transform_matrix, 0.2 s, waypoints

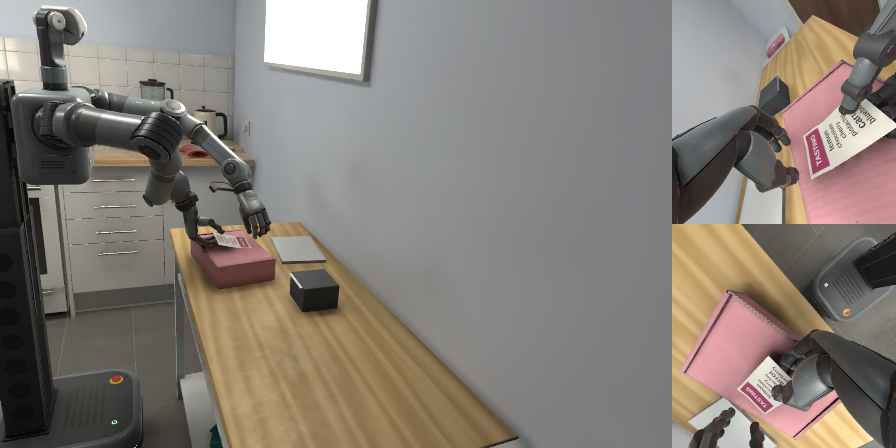R 486 -123 914, 89 13 -43, -43 -7 -90, 16, tips 17 31 123, 25 63 124, 6 63 124, -14 64 121. L 606 -102 915, 16 -1 -99, -31 95 -6, 34, tips 16 -21 124, 26 -72 125, 6 -72 124, -15 -72 121. Base. Camera 254 -1598 1478, 38 87 -32, 92 -37 9
right matrix: 0.151 -0.426 0.892 0.486 -0.988 -0.071 0.134 -0.123 0.007 -0.902 -0.432 0.914; gripper: 0.016; thumb: 0.017 0.031 0.123; index: 0.025 0.063 0.124; middle: 0.006 0.063 0.124; ring: -0.014 0.064 0.121
left matrix: -0.938 -0.306 0.160 0.606 -0.311 0.950 -0.009 -0.102 -0.149 -0.058 -0.987 0.915; gripper: 0.034; thumb: 0.016 -0.021 0.124; index: 0.026 -0.072 0.125; middle: 0.006 -0.072 0.124; ring: -0.015 -0.072 0.121
base: 0.000 0.000 0.000

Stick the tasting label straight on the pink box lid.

right middle: 0.006 0.064 0.125
left matrix: -0.938 -0.306 0.160 0.604 -0.311 0.950 -0.009 -0.102 -0.150 -0.058 -0.987 0.915; middle: 0.006 -0.071 0.124; ring: -0.015 -0.073 0.121
